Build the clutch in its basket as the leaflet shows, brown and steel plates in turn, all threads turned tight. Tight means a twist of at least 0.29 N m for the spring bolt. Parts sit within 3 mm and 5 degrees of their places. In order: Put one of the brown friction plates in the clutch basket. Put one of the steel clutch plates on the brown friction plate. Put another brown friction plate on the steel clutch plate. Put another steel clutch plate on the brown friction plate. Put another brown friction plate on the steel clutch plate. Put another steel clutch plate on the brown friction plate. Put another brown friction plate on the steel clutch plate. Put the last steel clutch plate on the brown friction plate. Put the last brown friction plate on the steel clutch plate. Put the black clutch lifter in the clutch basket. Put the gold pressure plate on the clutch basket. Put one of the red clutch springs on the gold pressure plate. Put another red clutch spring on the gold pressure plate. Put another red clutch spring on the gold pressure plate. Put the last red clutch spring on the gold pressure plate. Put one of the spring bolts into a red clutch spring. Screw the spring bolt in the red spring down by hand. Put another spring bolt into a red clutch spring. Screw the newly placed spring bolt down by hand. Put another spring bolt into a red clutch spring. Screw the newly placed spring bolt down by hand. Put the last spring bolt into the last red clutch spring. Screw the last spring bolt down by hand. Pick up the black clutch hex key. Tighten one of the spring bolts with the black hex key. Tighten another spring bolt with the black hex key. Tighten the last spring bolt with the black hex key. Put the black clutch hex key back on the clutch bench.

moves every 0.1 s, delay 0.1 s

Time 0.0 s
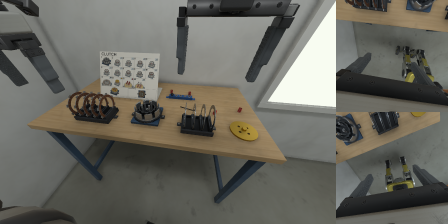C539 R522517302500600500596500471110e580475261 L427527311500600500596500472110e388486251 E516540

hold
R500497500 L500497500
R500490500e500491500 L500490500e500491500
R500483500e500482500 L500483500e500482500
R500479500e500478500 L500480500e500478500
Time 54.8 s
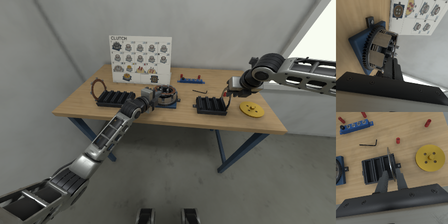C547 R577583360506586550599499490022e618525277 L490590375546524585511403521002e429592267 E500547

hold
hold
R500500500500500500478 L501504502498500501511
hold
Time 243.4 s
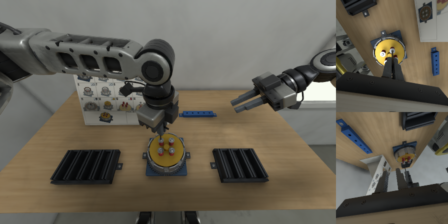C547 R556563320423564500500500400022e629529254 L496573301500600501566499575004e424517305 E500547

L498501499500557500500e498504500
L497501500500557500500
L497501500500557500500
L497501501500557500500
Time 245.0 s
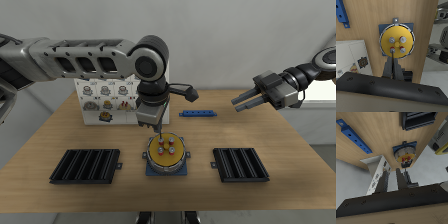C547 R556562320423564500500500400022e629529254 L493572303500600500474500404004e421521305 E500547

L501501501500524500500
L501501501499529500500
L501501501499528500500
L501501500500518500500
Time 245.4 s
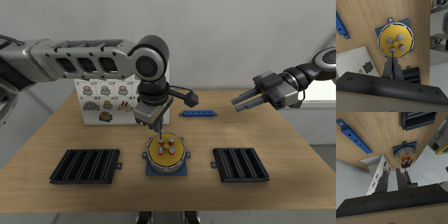C547 R556562320423564500500500400022e629529254 L493572303500600500445500417004e422522305 E500547

hold
hold
L501501500499519500500
L502501501499533500500
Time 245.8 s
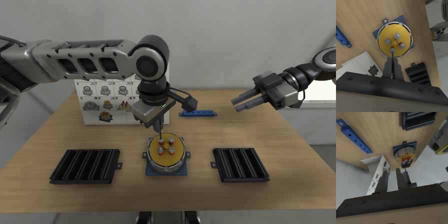C547 R556562320423564500500500400022e629529254 L494572303500600500437500423004e422522305 E500547

L502501500500526500500
L501501500
hold
hold
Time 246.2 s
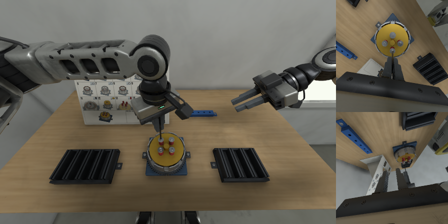C547 R556562320423564500500500400022e629529254 L494572304500600500416500446004e422523305 E500547

L501501500500513500500
L501501500500523500500
L501501500500518500500e501497500
hold
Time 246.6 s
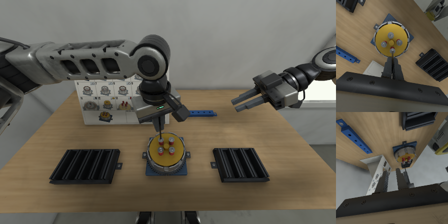C547 R556562320423564500500500400022e629529254 L494572304500600500408500460004e422523305 E500547

hold
L501501500499510500500
L501501500499517500500
L501501500500513500500
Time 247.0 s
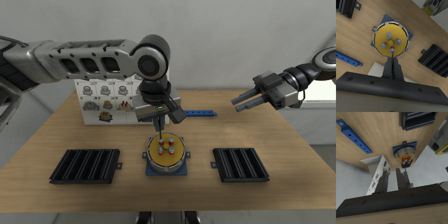C547 R556562320423564500500500400022e629529254 L494572304500600500405500469004e422522305 E500547

hold
hold
L501500500500507501500
L501500500500511501500
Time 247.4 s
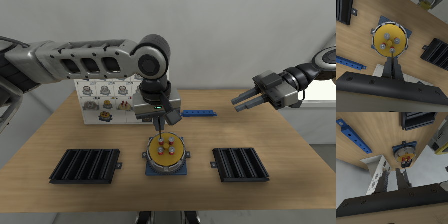C547 R556562320423564500500500400022e629529254 L494572304500600500402500479004e422523305 E500547

L501500500500508500500
hold
hold
L500500499500494500500
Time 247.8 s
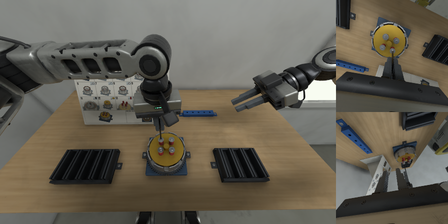C547 R556562320423564500500500400022e629529254 L495572304500600500401500487004e423523306 E500547

L499500499500487500500
L500501500500489500500
L500500500
L500495500
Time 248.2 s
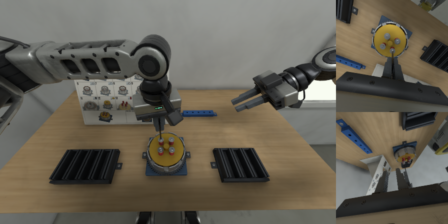C547 R556562320423564500500500400022e629529254 L494572304500600500403500475004e422523305 E500547

L500491499500496500500
L501491497500478500500
L501495495500458500500
L501498494499448500500e502494500
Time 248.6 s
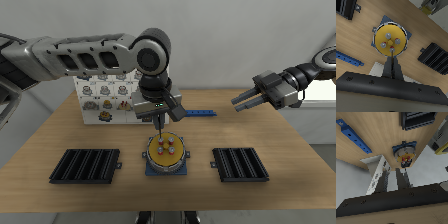C547 R556562320423564500500500400022e629529254 L495569303500600500411500454004e423521305 E500547

L501499493499446500500e499491499
L501499492500446500500
L501498493500446500500
L501498493500446500500
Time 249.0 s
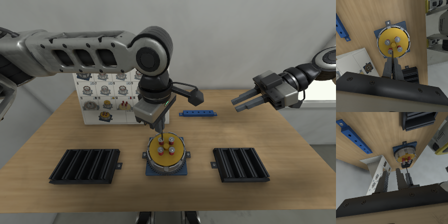C547 R556562320423564500500500400022e629529254 L495568300500600500461500408004e423518305 E500547

L501500493500446500500
L501500493500446500500
L501500494500446500500e501490499
L501500495500446500500
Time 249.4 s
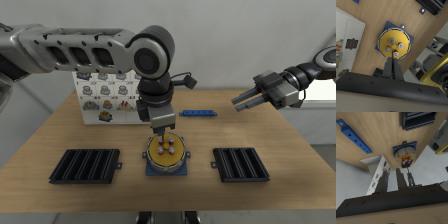C547 R556562320423564500500500400022e629529254 L495568297500600500547500412004e424514305 E500547

L501501495500446500500
L501501495499446500500
L501501495500446500500
L501501495500445500500e501489498
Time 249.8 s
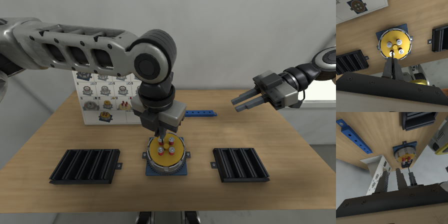C547 R556562320423564500500500400022e629529254 L496569295500600500596500472004e425511305 E500547

L500502495500445500500
L501502495500446500500
L501501495500448500500
L501501496500456500500
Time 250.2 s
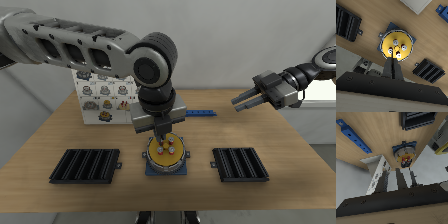C547 R556562320423564500500500400022e629529254 L496569293500600500587500549004e425507304 E500547

L500501497500467500500
L500500499500481500500
L500500500
L500500500
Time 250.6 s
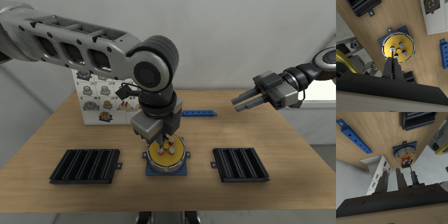C547 R556562320423564500500500400022e629529254 L496569292500600500560500580004e426506303 E500547

hold
hold
L500502500
L500504500
L500506500
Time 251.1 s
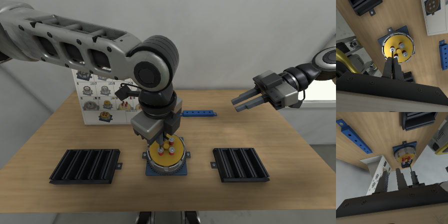C547 R556562320423564500500500400022e629529254 L496570292500600500561500580004e426506304 E500547

L499507500500504500500
L499505500500523499500e498503500
L498504499500544499500
L498504499500554500500
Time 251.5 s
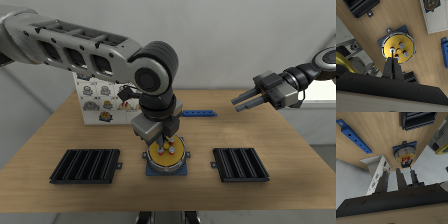C547 R556562320423564500500500400022e629529254 L496571292500600500571500571004e426507304 E500547

L497504499500556500500
L497504500500557500500
L497504500500557499500
L498504501499557500500e496508501
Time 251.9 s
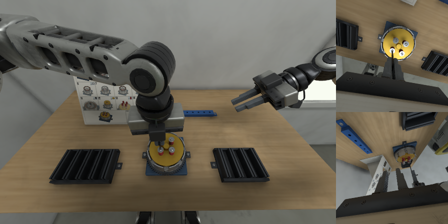C547 R556562320423564500500500400022e629529254 L495571291500600501599500488004e424512305 E500547

L498504502499557500500e496508501
L498504502500557500500e497510501
L498504502500557499500e498509500
L499504503500557500500
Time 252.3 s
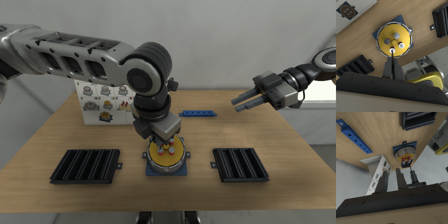C547 R556563320423564500500500400022e629529254 L494571292500600500559500419004e422515305 E500547

L500504503500557500500
L500504503499557500500
L501504503499554500500
L501504501500534500500
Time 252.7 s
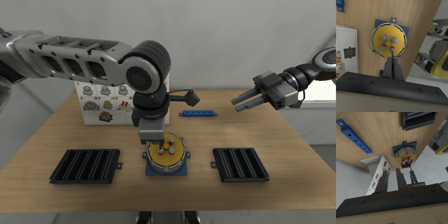C547 R556562320423564500500500400022e629529254 L493571293500600500490500400004e422517305 E500547

L501504500500513500500
hold
hold
L501504500500518499500
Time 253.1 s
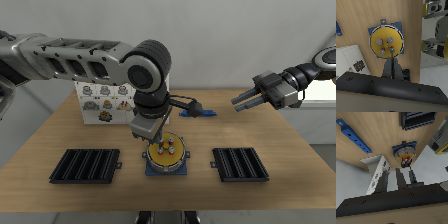C547 R556562320423564500500500400022e629529254 L493571293499600500461500408004e423518305 E500547

L501504501500536499500e500504500
L502504501499543500500e501503501
L502504501499540500500
L501504500500526500500
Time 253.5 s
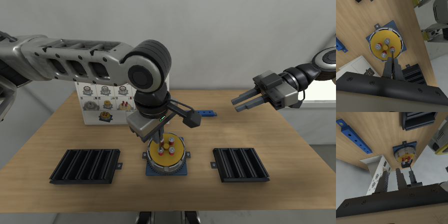C547 R556562320423564500500500400022e629529254 L494571294500600500428500430004e423519305 E500547

hold
hold
L500504500499501500500
hold
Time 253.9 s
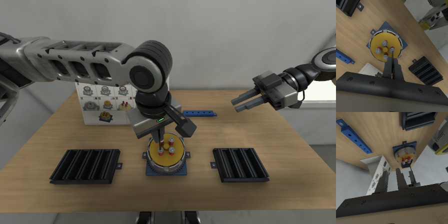C547 R556563320423564500500500400022e629529254 L494572294500600501415500448004e423520305 E500547

hold
L501504500500518500500
L502504500500535500500
L502504500500542500500
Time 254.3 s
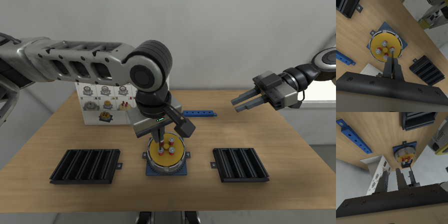C547 R556563320423564500500500400022e629529254 L494572294500600500410500457004e423520306 E500547

L502504500499540500500
L501504500499526500500
L500503500500510500500
L500501500
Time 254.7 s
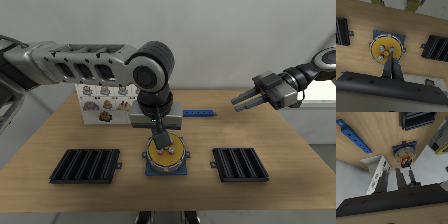C547 R556563320423564500500500400022e629529254 L495572294500600500400500507004e424522306 E500547

hold
L500501500500503500500
L501501500500518500500
L502501499500533500500
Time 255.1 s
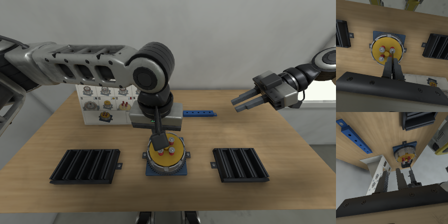C547 R556563320423564500500500400022e629529254 L495572294500600500401500513004e424523306 E500547

L502501499500541500500e503499500
Re500501500 L502501499500541500500
L501501499500527500500
hold
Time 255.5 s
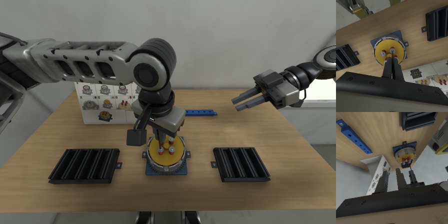C547 R556562319423564500500500400022e628529254 L496571294500600500418500558004e425521306 E500547

hold
L500501500500502501500
hold
L500501500500503500500
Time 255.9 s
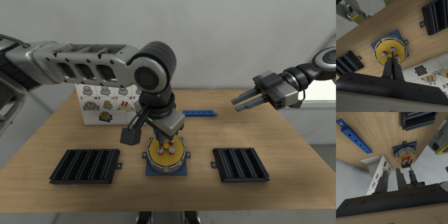C547 R556562320423564500500500400022e629529254 L496572294500600500424500565004e425522306 E500547

L500501500500507500500
L500501499500511500500
L500501500500510501500
L500501500
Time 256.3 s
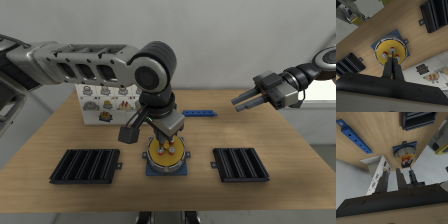C547 R556562320423564500500500400022e629529254 L496572294500600500430500571004e425522306 E500547

hold
hold
L500501500500506500500
L500501499500510500500
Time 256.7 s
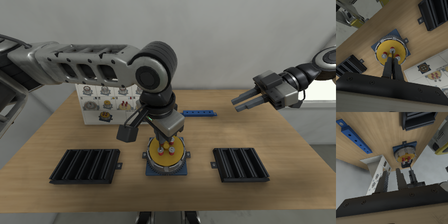C547 R556562320423564500500500400022e629529254 L496572294500600500431500573004e425522306 E500547

L500501499501509500500
hold
L500501500500503501500
hold
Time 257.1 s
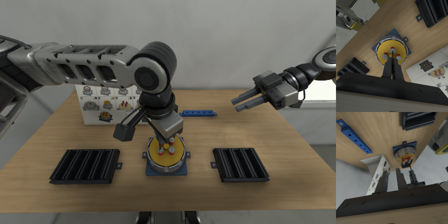C547 R556562320423564500500500400022e629529254 L496572294500600500437500578004e425523306 E500547

hold
L499501500500494500500
L499501500500487500500
L499501500500489500500
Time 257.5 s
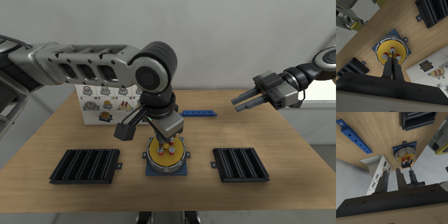C547 R556562320423564500500500400022e629529254 L496572294500600500433500574004e425523306 E500547

L500500500
L500496500
L500491500500495501500
L502491501500476501500
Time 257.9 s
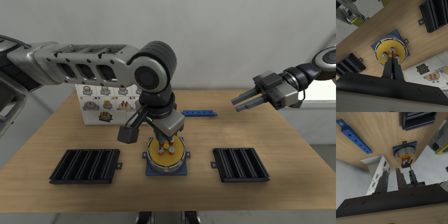C547 R556562320423564500500500400022e629529254 L496571294500600500428500569004e425522306 E500547

L504495503500455500500
L504498504500444500500
L504499504500442500500
L505499504500442500500
